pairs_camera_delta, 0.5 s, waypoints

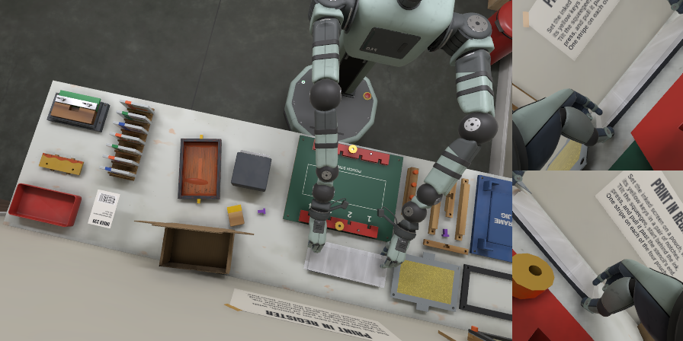R 201 251 1047, -7 61 79, -11 78 -62, 16, tips 13 19 105, 13 59 105, 5 36 63, -8 34 55. L 427 303 1042, -16 61 78, 27 -73 62, 16, tips 13 -19 104, 13 -60 106, 6 -37 62, -8 -34 55. Base. Camera 1097, 1 -16 -99

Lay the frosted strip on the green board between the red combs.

R: position x=+1 y=+1 z=-7 rotation rx=-0.4 ry=+0.0 rz=+0.0 grip=-8 thumb thumb_x=+0 thumb_y=+6 thumb_z=+0 index index_x=+0 index_y=-5 index_z=+0 middle middle_x=+0 middle_y=+0 middle_z=+0 ring ring_x=+0 ring_y=+0 ring_z=+0 | L: position x=+1 y=+2 z=-7 rotation rx=-0.1 ry=+0.0 rz=-0.1 grip=-8 thumb thumb_x=+0 thumb_y=-5 thumb_z=+0 index index_x=+0 index_y=+6 index_z=+0 middle middle_x=+0 middle_y=+0 middle_z=+0 ring ring_x=+0 ring_y=+0 ring_z=+0 | base forward=+0 left=+0 turn_left=+0.0
